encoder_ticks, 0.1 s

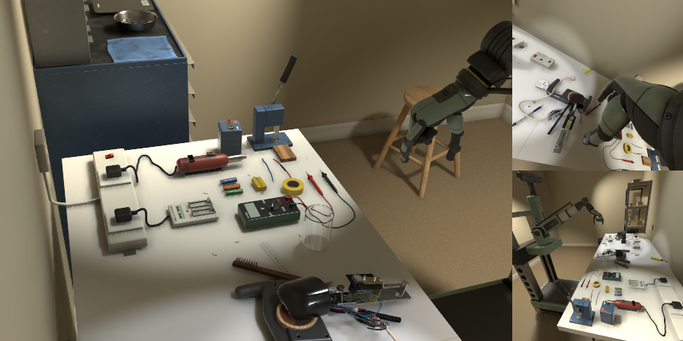R joints -17 115 75 75 -15 -82 24, 637 143 390, 0 1 -100, 99 -17 0, 51, tips 15 1 124, 15 90 124, 6 44 74, -10 41 66. Torso joints 589. Camera 1247 893 941, -28 -78 -55, -95 31 5
1856,3359,75,75,1873,1119,2325,51,15,1,124,15,90,124,6,44,74,-10,41,66,589

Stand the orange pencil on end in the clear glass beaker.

1856,3294,74,74,1801,1150,2459,37,15,12,112,15,81,111,6,44,74,-10,41,66,589
